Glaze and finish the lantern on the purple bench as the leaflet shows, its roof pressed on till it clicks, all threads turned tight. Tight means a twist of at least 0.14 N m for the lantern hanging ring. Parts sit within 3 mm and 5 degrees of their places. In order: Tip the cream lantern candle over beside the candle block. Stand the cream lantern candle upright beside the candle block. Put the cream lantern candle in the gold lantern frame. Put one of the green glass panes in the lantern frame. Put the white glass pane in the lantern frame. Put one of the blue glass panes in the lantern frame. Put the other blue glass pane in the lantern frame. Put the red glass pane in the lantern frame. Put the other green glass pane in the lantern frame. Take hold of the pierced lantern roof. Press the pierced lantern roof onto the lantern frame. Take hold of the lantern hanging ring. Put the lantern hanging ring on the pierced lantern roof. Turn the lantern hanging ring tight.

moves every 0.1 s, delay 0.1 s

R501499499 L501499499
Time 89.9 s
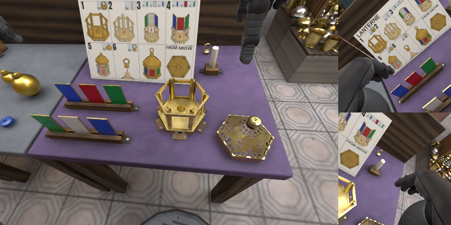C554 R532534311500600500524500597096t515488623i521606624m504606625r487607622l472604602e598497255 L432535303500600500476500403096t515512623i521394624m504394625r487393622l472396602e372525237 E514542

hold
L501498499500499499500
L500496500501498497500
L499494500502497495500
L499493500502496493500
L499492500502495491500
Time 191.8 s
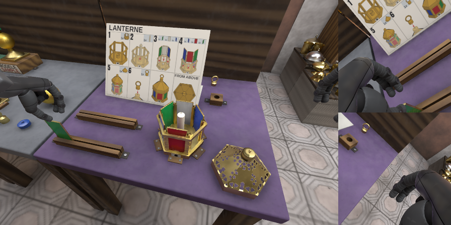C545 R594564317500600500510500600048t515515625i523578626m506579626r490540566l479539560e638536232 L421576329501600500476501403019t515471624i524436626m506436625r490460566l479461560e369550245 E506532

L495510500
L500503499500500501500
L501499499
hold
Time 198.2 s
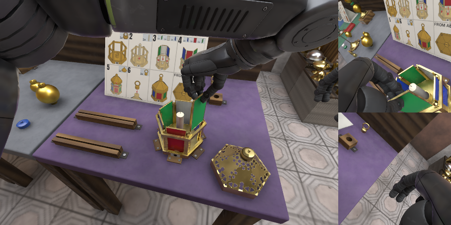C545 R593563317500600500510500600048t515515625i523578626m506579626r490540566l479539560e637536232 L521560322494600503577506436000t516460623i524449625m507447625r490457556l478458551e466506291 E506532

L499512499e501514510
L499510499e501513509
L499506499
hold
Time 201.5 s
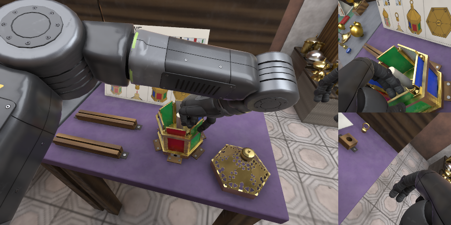C545 R593563317500600500510500600048t515515625i523578626m506579626r490540566l479539560e637536232 L520585323494600502577506437017t516470624i524438625m507438625r490459559l478460553e466524301 E506532

Ll500500502
Li500501500r500500502l500500502
Lr500500502l501501502
Lr500500502l500500502
Ll500500502
L499497499r500500501
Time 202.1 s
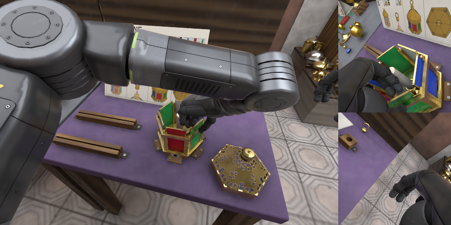C545 R593563317500600500510500600048t515515625i523578626m506579626r490540566l479539560e637536232 L520585323494600502577506437020t516471624i524436625m506436625r490459565l478461559e466524301 E506532

L499488499
L497478500500501500500t499502500i500497500m500497500
L484472501500504500500t499508500i500492500m500492500e484476492
L469474503500508499500t500513500i500487500m500487500e467464487
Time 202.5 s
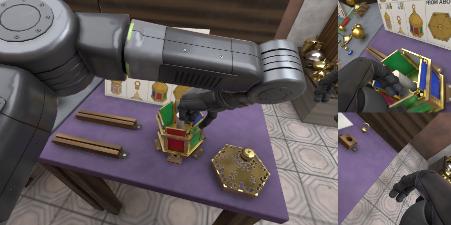C545 R593564317500600500510500600048t515515625i523578626m506579626r490540566l479539560e637536232 L518578323494600502576506435025t515473625i524433625m506433625r490459566l478461559e463519299 E506532

L455480505500513499500t500511500i500489500m500489500e452466487
R496499498 L448488506499515499500t500507500
R489501496 L445492508499516500500
R479504494 L445493508499516499500
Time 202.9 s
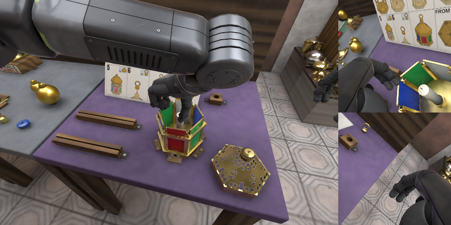C545 R592564317500600500510500599048t515515625i523578626m506579626r490540566l479539560e637536232 L502572325496600502564505423047t515484625i524422626m506422625r490459566l478461559e447510296 E506532

R466507490500499500500 L445493507499516499500
R456508486e495489512 L446493506499516499500
R451510484500499500500e491484517 L445493507499516500500
R450510483500499500500 L445492507500516500500
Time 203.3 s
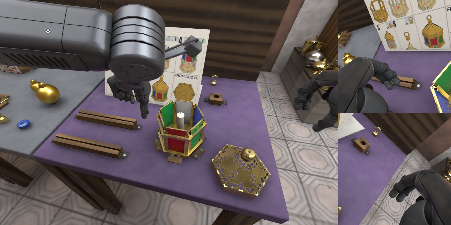C545 R579567313500600500509500600048t515515625i523578626m506579626r490540566l479539560e636534236 L481570328497600502545503411048t515485625i524422626m506422625r490459566l478461559e419513291 E506532

R450511484500498500500 L445493507500515500500
R451512484 L445493507499516500500
R456513486 L446493508499516499500
R464515488500499501500e482486525 L446493507499516499500e455528460
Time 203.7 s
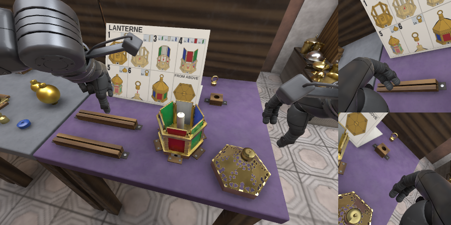C545 R560572307501600500507500600048t515515625i523578626m506579626r490540566l479539560e630527246 L459568331498600501524502403048t515485625i524422626m506422625r490459566l478461559e395522279 E506532

R477516492 L445493507500516500500
R490515495 L447493506500516500500
R498509498 L452493506500514500500
L459494506500512500500
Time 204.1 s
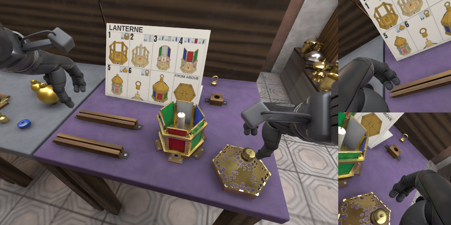C545 R552578304500600500507500600048t515515625i523578626m506579626r490540566l479539560e626524253 L438565335500600501503501400048t515485625i524422626m506422625r490459566l478461559e379534264 E506532

L467495504499510500500
L477496502499507500500
L488497501500504500500
hold
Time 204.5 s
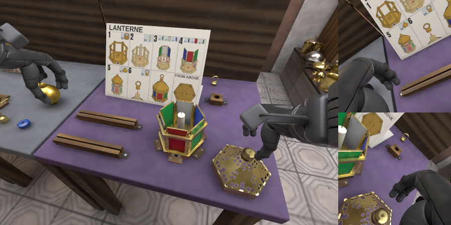C545 R551579304500600500507500600048t515515625i523578626m506579626r490540566l479539560e626524253 L426564336500600500491500400048t515485625i524422626m506422625r490459566l478461559e374540256 E506532

hold
hold
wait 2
R501499499 L503498498
R502500499
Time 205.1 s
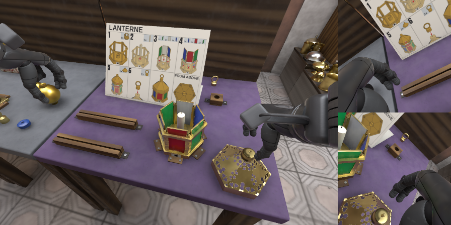C545 R551579304500600500507500600048t515515625i523578626m506579626r490540566l479539560e626524253 L425564337500600500490500401048t515485625i524422626m506422625r490459566l478461559e373541256 E506532

L502498499
hold
hold
hold
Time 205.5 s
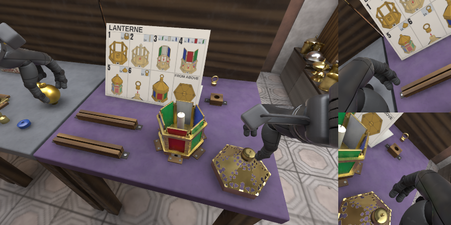C545 R552579304500600500507500600048t515515625i523578626m506579626r490540566l479539560e626524253 L426564336500600500490500401048t515485625i524422626m506422625r490459566l478461559e373541256 E506532

R500506499
R500513498500500499500t500504500i500497500m500496500
R500520498t500507500i500495500m500494500
R501521499i500495500m500494500
R501518499t500505500i500494500m500494500
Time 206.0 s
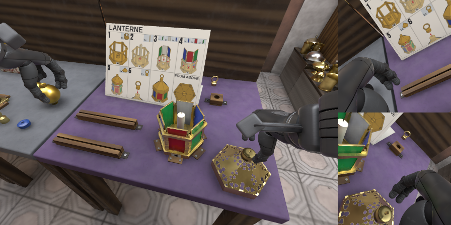C545 R552584304501600500507500600042t515519625i523576626m506575626r490540566l479539560e625526255 L426564336500600500490500401048t515485625i524422626m506422625r490459566l478461559e373541256 E506532

R501512499t500504500i500494500m500494500
R501506499t500504500i500494500m500494500
Rt500505500i500494500m500494500
Rt500505500i500494500m500494500
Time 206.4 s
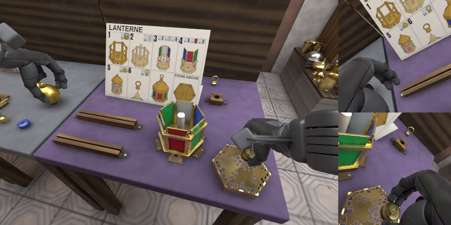C545 R552589304501600500506500600029t515524625i523568626m506568626r490540566l479539560e626529257 L426564336500600500490500401048t515485625i524422626m506422625r490459566l478461559e373541256 E506532

Rt500502500i500499500m500499499
Rt500510497i499495498m500494497r500500499l500500499
Rt501520493i499490496m499490495r500500497l500500497
Rt502527490i498486495m499486494l501500497
Rr500500497
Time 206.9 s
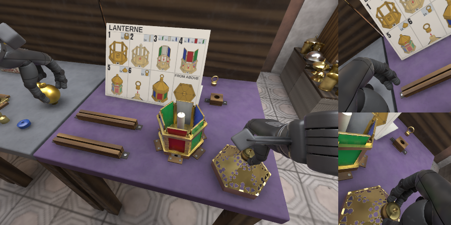C545 R552590304501600500507500600023t515528624i524565625m506565625r490540565l478539559e626529257 L426564336500600500490500401048t515485625i524422626m506422625r490459566l478461559e373541256 E506532

Rm500486494r500500497l501501498
Rl501500498
Rr500500497l500500498
R500498499r500500497l500500498
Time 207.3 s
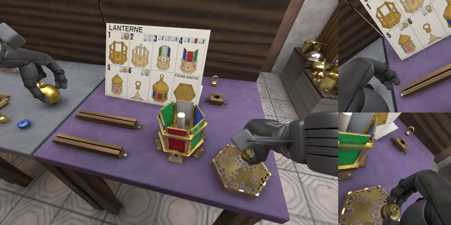C545 R552590304501600500507500600022t515528624i524565625m507565625r490540561l479540555e626529257 L426564336500600500490500401048t515485625i524422626m506422625r490459566l478461559e373541256 E506532

hold
Rr500501498l500501498
hold
hold
Rr499501498l500501499
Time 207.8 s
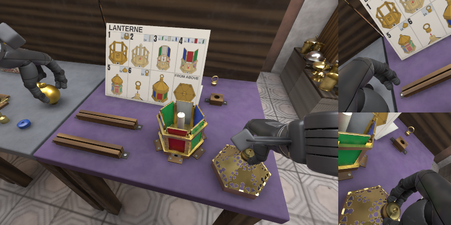C545 R552590304501600500507500600022t515528624i524565625m507565625r490541558l479541552e626529257 L426564336500600500490500401048t515485625i524422626m506422625r490459566l478461559e373541256 E506532

R500497500
hold
Rt503526491r500502499l500500499
hold
R500492499
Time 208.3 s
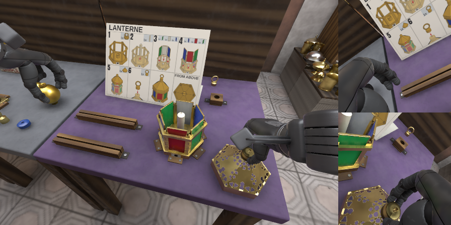C545 R552589304501600500507500600022t515528624i524565625m507565625r490542556l478542551e626529257 L426564336500600500490500401048t515485625i524422626m506422625r490459566l478461559e373541256 E506532

R500481499e499488494
R498466501
R494452503500499500500
R491445506
